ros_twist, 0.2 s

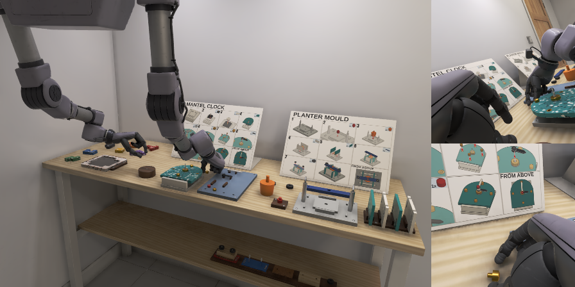R 427 -297 19, 34 36 -87, 62 -78 -8, 13, tips 15 26 124, 22 66 125, 5 43 74, -11 40 66, -27 38 59. L 380 -18 95, 1 -65 -76, -43 69 -59, 6, tips 15 -32 124, 22 -61 125, 5 -44 74, -11 -40 66, -27 -38 59. Base. Camera -801 -504 511, 95 14 -28, 15 -99 2

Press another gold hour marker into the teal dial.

right_twist: {linear: {x: 0.005, y: -0.003, z: -0.027}, angular: {x: 0.00, y: 0.00, z: 0.00}}
right_gripper: {position: 0.014}
right_thumb: {thumb_x: 0.000, thumb_y: 0.000, thumb_z: 0.000}
right_index: {index_x: 0.000, index_y: 0.000, index_z: 0.000}
right_middle: {middle_x: 0.000, middle_y: 0.000, middle_z: 0.000}
right_ring: {ring_x: 0.000, ring_y: 0.000, ring_z: 0.000}
right_little: {little_x: 0.000, little_y: 0.000, little_z: 0.000}
left_twist: {linear: {x: 0.000, y: 0.000, z: 0.000}, angular: {x: 0.00, y: 0.00, z: 0.00}}
left_gripper: {position: 0.005}
left_thumb: {thumb_x: 0.000, thumb_y: 0.000, thumb_z: 0.000}
left_index: {index_x: 0.000, index_y: 0.000, index_z: 0.000}
left_middle: {middle_x: 0.000, middle_y: 0.000, middle_z: 0.000}
left_ring: {ring_x: 0.000, ring_y: 0.000, ring_z: 0.000}
left_little: {little_x: 0.000, little_y: 0.000, little_z: 0.000}
cmd_vel: {linear: {x: 0.000, y: 0.000}, angular: {z: 0.00}}
